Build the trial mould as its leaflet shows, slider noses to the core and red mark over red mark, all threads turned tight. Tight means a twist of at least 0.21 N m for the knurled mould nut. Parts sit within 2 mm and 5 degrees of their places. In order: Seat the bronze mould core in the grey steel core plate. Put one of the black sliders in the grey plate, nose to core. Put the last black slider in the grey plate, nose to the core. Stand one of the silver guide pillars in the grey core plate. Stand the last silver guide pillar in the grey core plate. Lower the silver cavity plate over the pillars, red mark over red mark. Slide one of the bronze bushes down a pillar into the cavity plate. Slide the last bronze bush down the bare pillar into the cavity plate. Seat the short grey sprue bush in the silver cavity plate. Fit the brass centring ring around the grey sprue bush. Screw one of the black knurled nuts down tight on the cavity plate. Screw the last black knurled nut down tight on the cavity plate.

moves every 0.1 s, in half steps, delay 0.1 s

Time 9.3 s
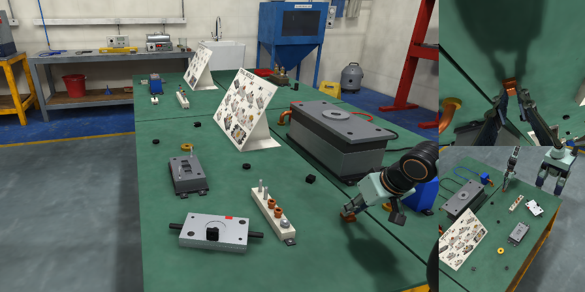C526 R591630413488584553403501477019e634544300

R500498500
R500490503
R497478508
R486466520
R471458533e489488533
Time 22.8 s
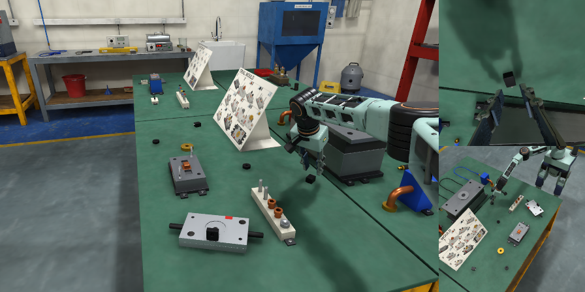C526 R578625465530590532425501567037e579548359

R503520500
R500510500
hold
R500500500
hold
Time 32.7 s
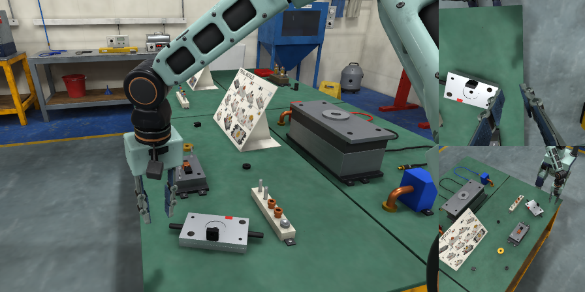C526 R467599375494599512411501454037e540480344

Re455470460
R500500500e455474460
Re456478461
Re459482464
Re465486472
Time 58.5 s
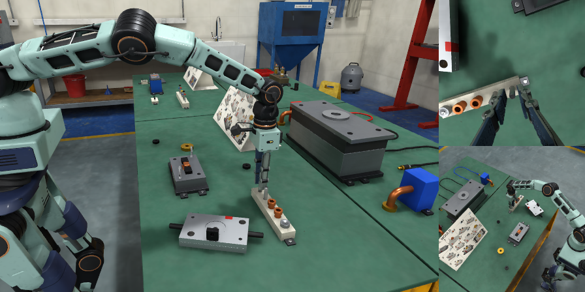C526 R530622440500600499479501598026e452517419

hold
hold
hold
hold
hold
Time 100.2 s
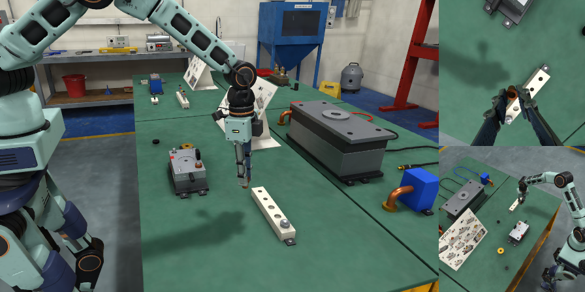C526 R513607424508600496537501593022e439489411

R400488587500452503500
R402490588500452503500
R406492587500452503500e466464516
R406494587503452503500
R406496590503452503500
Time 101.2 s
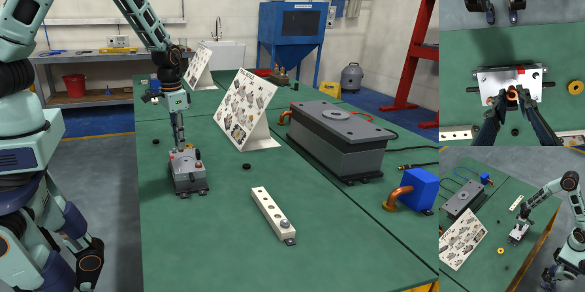C526 R463604473507600503452501588022e421467427

R460504567500492503500e506506532
R481508543
R496510522
R502506509
R503502503502500499500
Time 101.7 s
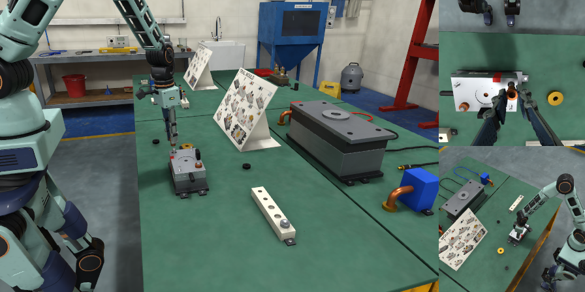C526 R457606486506600503447501585022e422469435

hold
hold
hold
R499504498498500501500
R500508497
R503512497
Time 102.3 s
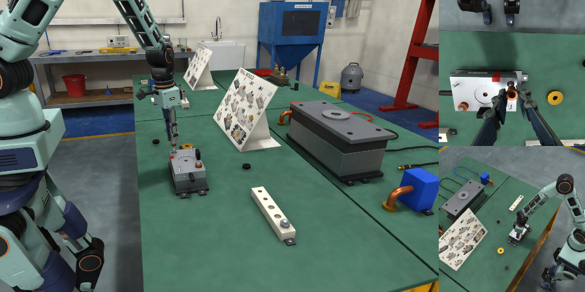C526 R457606486506600503447501585022e423469435

R502510499
R500510500
R500512500
R500512500
R500510500
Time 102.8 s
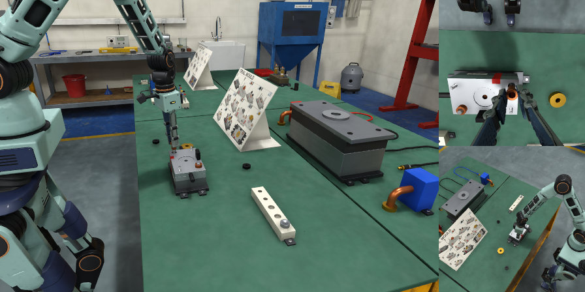C526 R457609485506600503447501585022e424471437

R498510501
R500510500
R500512500
R500512500
R500510500
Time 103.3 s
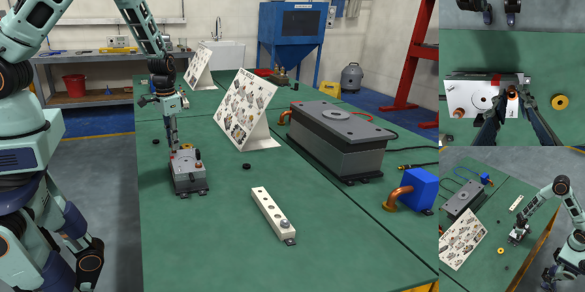C526 R457612485506600503447501585022e426472438

hold
hold
R499502498498500501510
R500502500498500501509
R500498500
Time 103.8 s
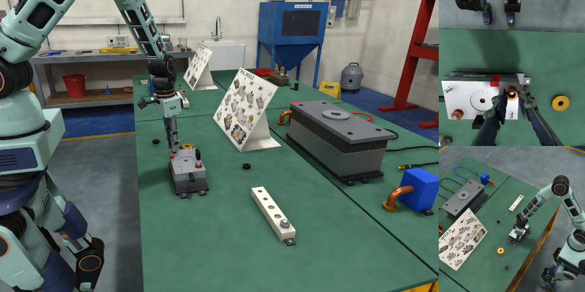C526 R457613485506600503447501585023e426473439

R500494500
R500490500498500504500
R503486500495500507500
R503484500495500507500
R501486502497500505500
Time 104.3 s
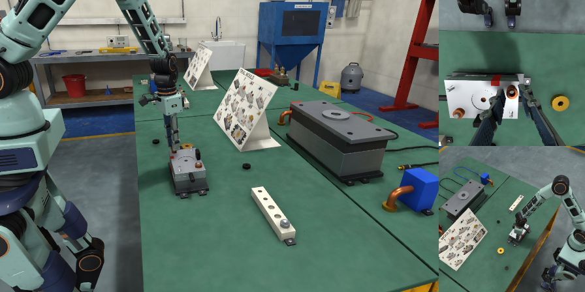C526 R457611485503600501447501585031e427473437

R500490500497500505500
hold
hold
hold
hold
R500500500500500500483
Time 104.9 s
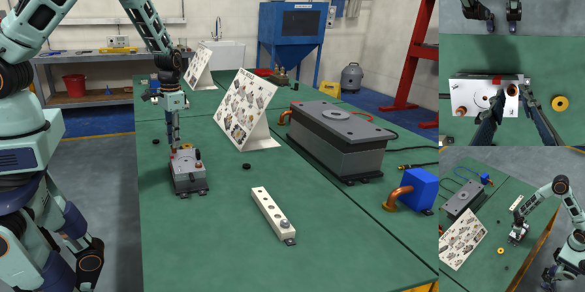C526 R457609485499600499447501585031e428473437

hold
hold
hold
R500502500
R500508500
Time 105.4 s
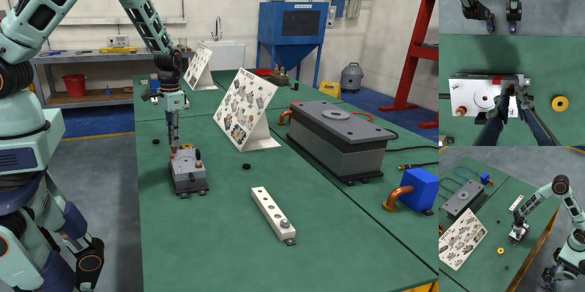C526 R457609485499600499447501585014e428473437

R500514500
R500514500
R500518500
R499522498
R499524498
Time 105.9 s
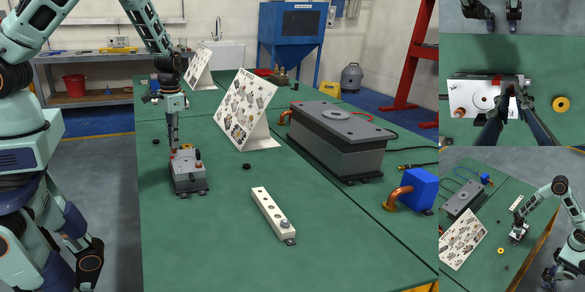C526 R457611485500600499447501585014e428474437

R499524498
R500524500
R500524500
R500524500
R500526500
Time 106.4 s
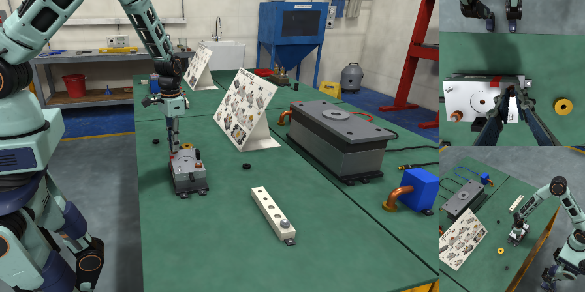C526 R457614485500600499447501585014e430476439

R500530500
R499532498
R500534497
hold
hold
R499518498498500501525
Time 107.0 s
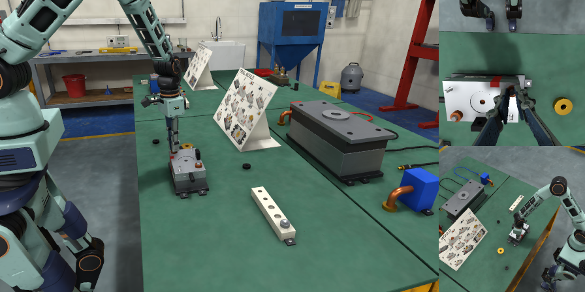C526 R457614485500600499447501585015e430476439

R499502498
R499498498
R499496498
R502488499
R505478496
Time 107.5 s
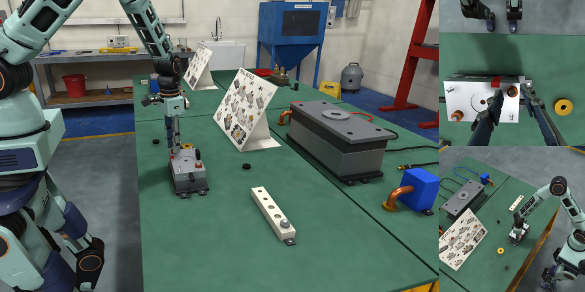C526 R457613485500600498447501585040e429475439

R520472480
R537472463
R559478443502502499500
R575482427502504499500
R581488419503504497500
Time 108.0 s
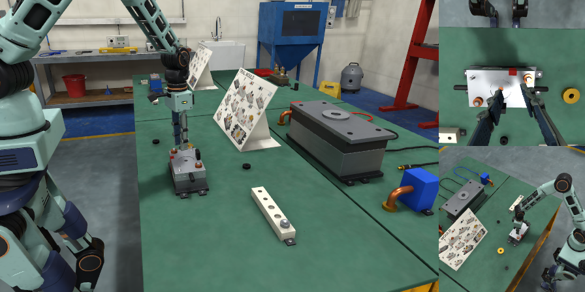C526 R465607477500600499448501585040e427473431

R590490414502506496500e513514439
R593492412503506495500
R590496411503506495500
R587498411500508494500
R588500413500508494500
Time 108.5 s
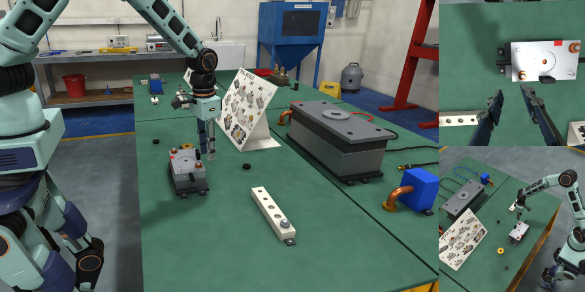C526 R490604451503600502453500588040e431477415

R591502410502506493500
R587504411503506495500e522546455
R590506411500508494500e524554458
R590510411500508494500
R590512411502506493500
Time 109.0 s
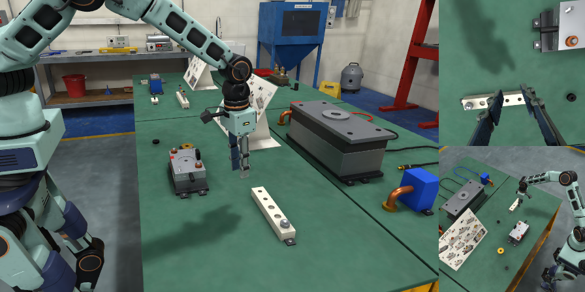C526 R515605427507600503459500591040e436489403

R587516414502506493500
R584520417500506494500
R578524425500504494500
R563528438
R547530454500502497500
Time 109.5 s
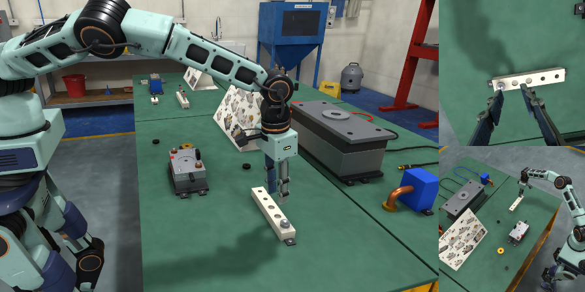C526 R536610404511599505463500593040e445510398

R530528474499502498500
R515524487
R506514498
hold
hold
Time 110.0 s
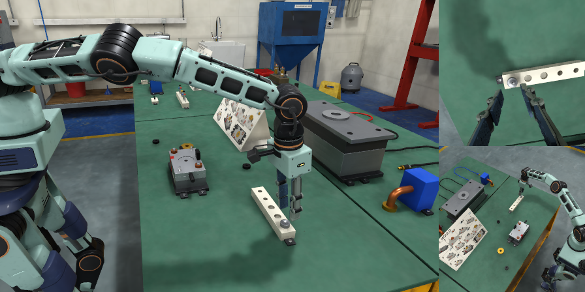C526 R542616399512599504463500593040e449523399

R500498500
R500500500
R500508503
R497518505499500498500
R497530505
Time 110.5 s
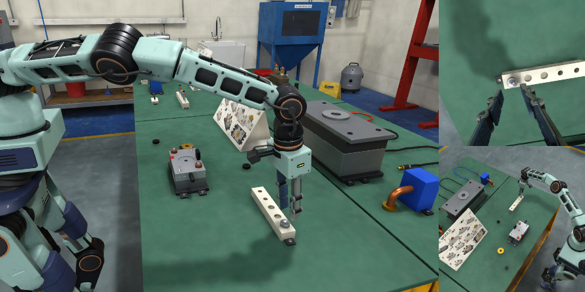C526 R542616399512599504463501593040e449523399

R500538503500498497500
R501538502
R499526498
R500510500
hold
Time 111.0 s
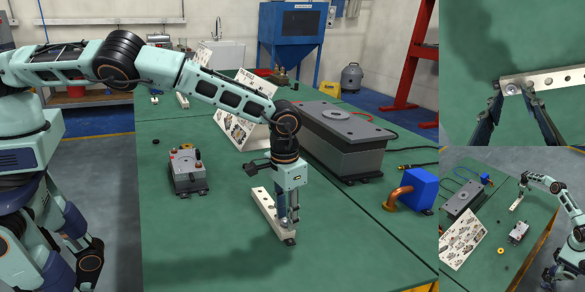C526 R541625400513599504462501593040e449526399

hold
R500500500500500500460
hold
hold
hold
hold
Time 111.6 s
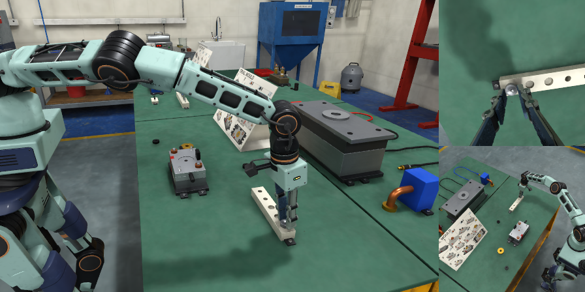C526 R541625400513599504462501593025e449526399

hold
R500494500
R500486500
R497472503
R492458507
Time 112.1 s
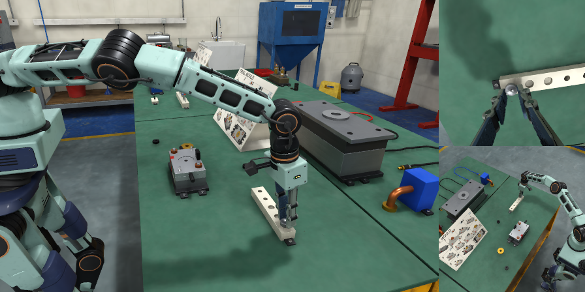C526 R541624400513599504462501593024e449525399

R480448520e484444488
R462442538
R442444561
R424452577
R412462587
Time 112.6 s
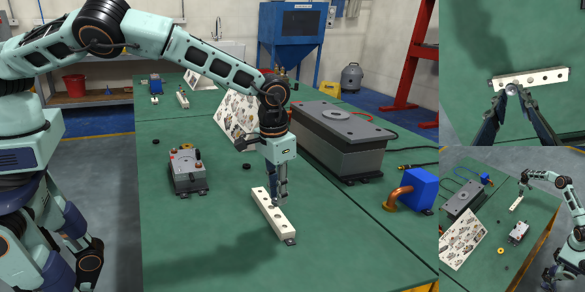C526 R534610408514599504463502593024e443507397

R409472590
R406480593e462428530
R405486595e466438534
R406492593e469444540
R404496594e471450549
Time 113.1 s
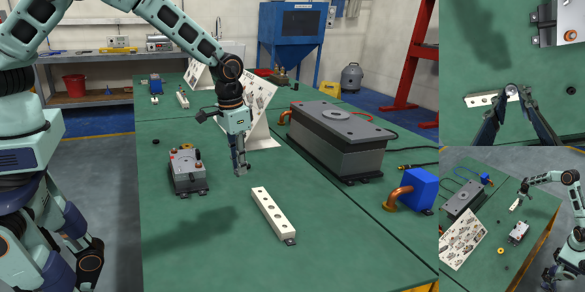C526 R512603430514599503463502593024e432483405

R407500591e475458551
R406504593e476464555
R410510589500498503500
R410516586
R422518575
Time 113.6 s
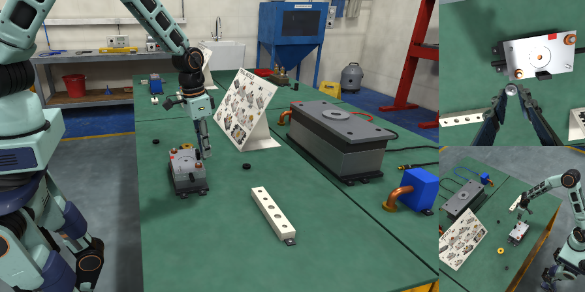C526 R486603455514599504463502593024e425471420

R439522558
R459524538
R479526521
R491520508
hold
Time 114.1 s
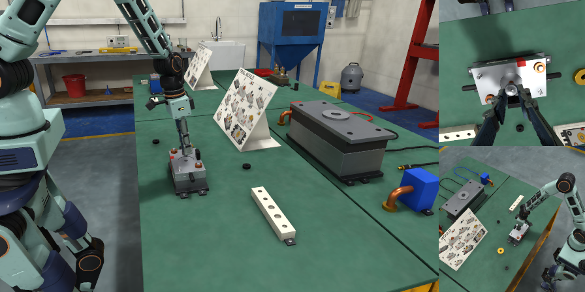C526 R470609471513599504462502593024e424469433

R500500500
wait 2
R502502499
R503506497502502499500
R504510499
R502510499
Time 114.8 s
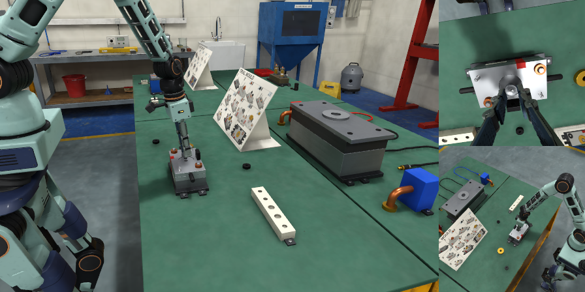C526 R470611471514599504463501593024e424470433

R500510500
R500512500
R500510500
hold
hold
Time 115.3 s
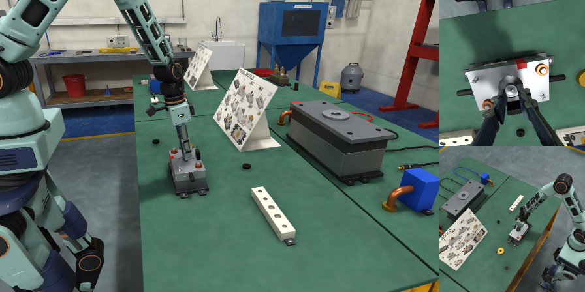C526 R470614471514599504463501593024e426471435

R500502500501500502510
R500498500500500503508
hold
R500496500498500504500
R499496498497500508500
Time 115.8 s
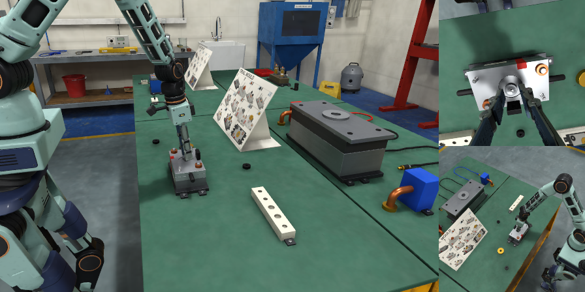C526 R470614471512599504463501593032e426472434

R499496498495500512500
R499498498495500512500
R499498498495500512500
R497496500496500511500
hold
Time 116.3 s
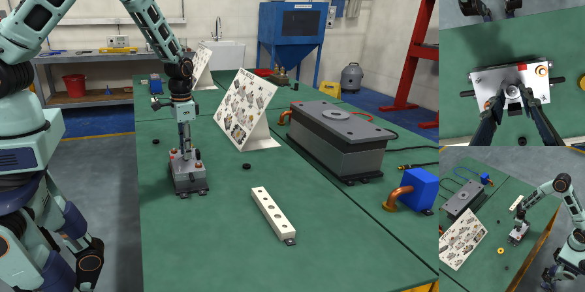C526 R470613471502600500463501593032e429475431

R500500500500500503500
hold
hold
hold
R500500500500500500480
hold
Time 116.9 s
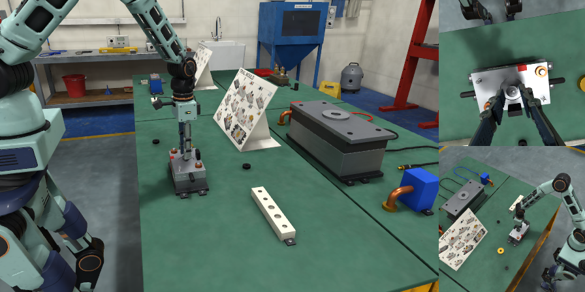C526 R470612471499600499463500593032e431476430

hold
hold
R500502500
R500508500
R500512500
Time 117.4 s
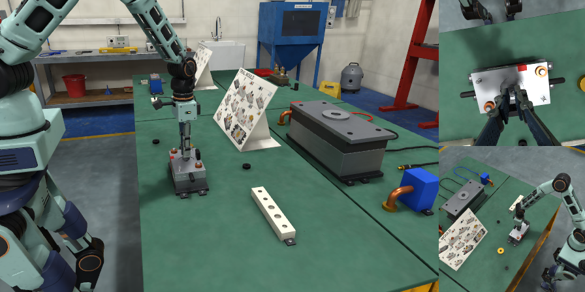C526 R470613471499600499463500593012e431476430

R500514500
R500520500
R500522500
R500524500
R500526500
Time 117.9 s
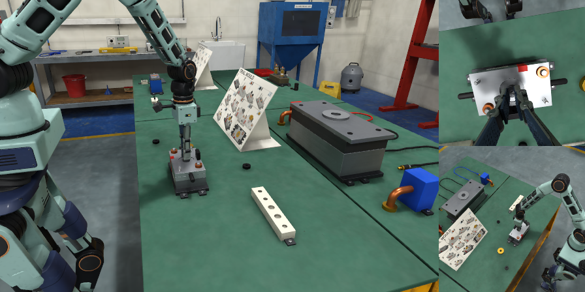C526 R470615471499600499463500593012e432477431

R500530500
R500532500
R500534500
hold
R500536500
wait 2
R499518498498500501540
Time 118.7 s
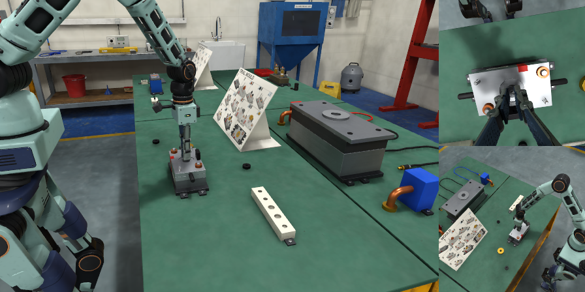C526 R470615471500600500463500593012e432478431

R497502500498500501540
R497498500498500501540
R499496498499500498540
R500488500499500498531
R498478504500500500500
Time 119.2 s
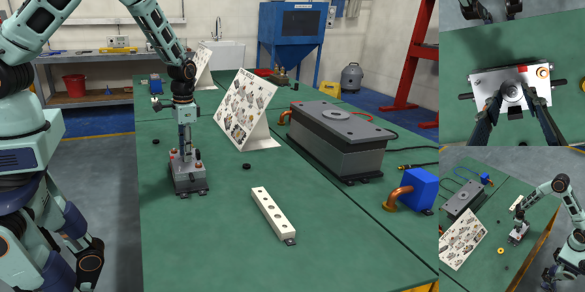C526 R469614471499600499463501593052e431477431

R497464521
R497456542500498500500
R493460572500496500500
R490468596500492500500
R488482614500490500500
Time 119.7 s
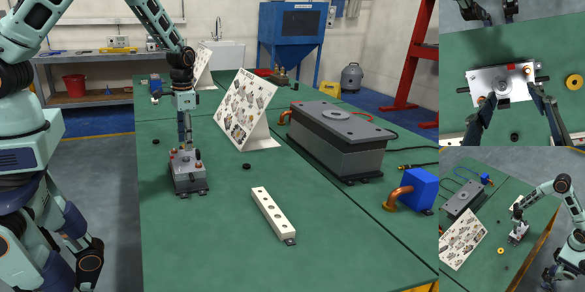C526 R469606477500600499462501592068e427473434

R487496625500488500500e519532565
R485514627500490500500
R489528621500490500500
R488544606500490500500
R489558589500490500500
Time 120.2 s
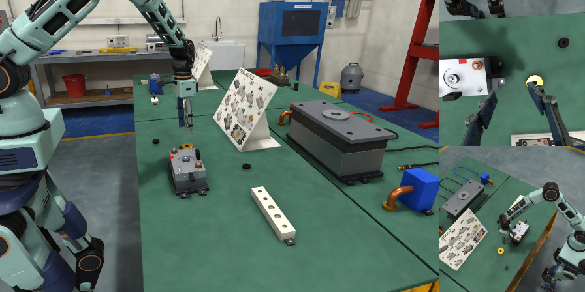C526 R466605509499600498454501589068e432482453

R494564561502494499500
R496562535
R499546514
R501530504503498500500
R500514500
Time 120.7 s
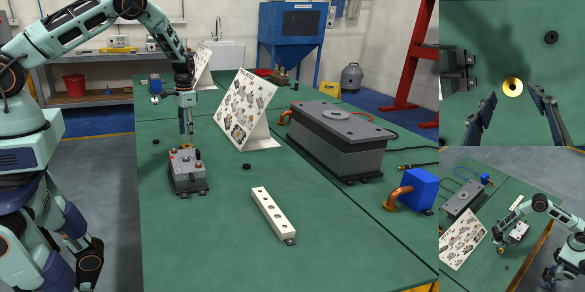C526 R464621528500600497448502586068e435496467

hold
hold
hold
R503508500e506508498
R504518502e507516502
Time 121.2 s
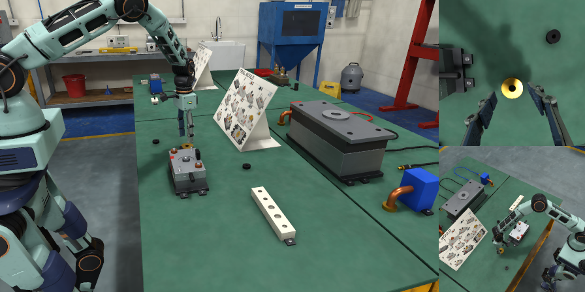C526 R464623528499600498448501585068e436497467

R504534502500500497500e507522508
R501542502e506524510
R500538500e506522510
R501524502
R500512500
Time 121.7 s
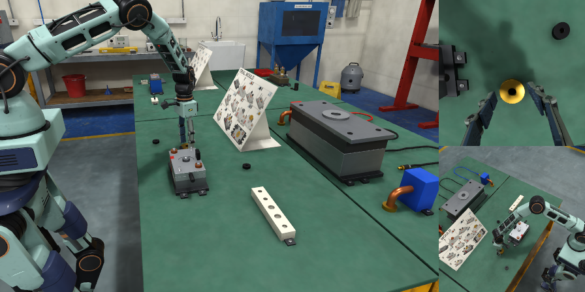C526 R465631528501600498448502585068e438503469

hold
hold
R500500500500500500460
R500500500500500500460
R500500500500500500460
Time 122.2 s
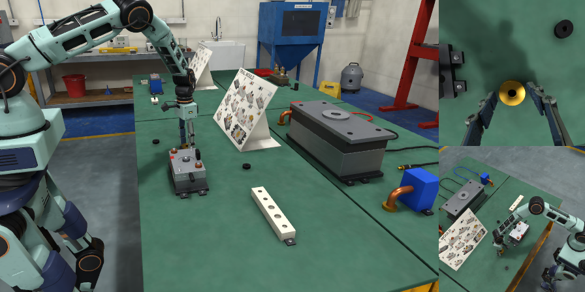C526 R465632528501600498448502585063e438504469

R500500500500500500460
R500500500500500500490
R500500500500500500490
R500498500500500500490
R499488498
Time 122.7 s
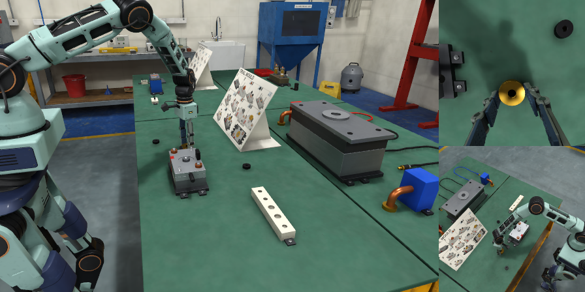C526 R465632528501600498448502585053e438504470

R495474497
R488454492
R483438480500502500500
R482424458500504500500
R482422431500506500500
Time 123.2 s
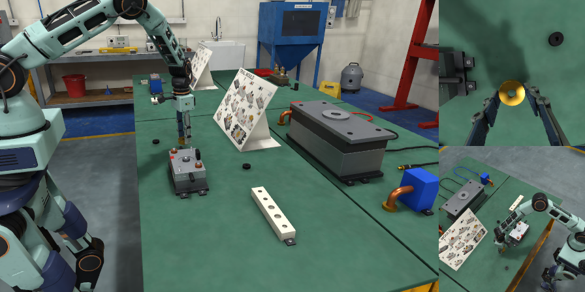C526 R462621525501600499448501586053e435495466

R488432404501508502500
R497448386500508503500
R509466376498508501500e482450415
R515480373498508501500
R523494377498508501500
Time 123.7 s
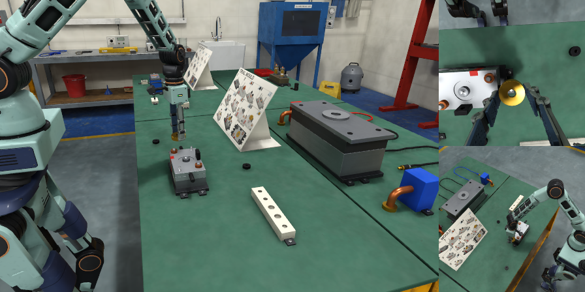C526 R461607496501600500455501589053e428476446

R528502389498506501500
R533510413498504501500
R536516434
R529518467
R518516487499502498500
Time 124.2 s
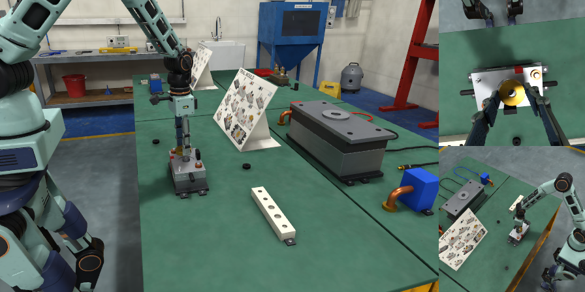C526 R468609472500600500458500591053e428473430

R509508498
hold
hold
hold
R498500501
R498506501
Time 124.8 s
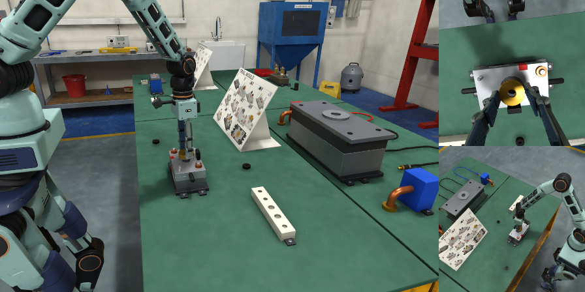C526 R470611471500600499459501591053e429475430

R497510500498498501500
R497510500
R498510501
R500510500
R500510500
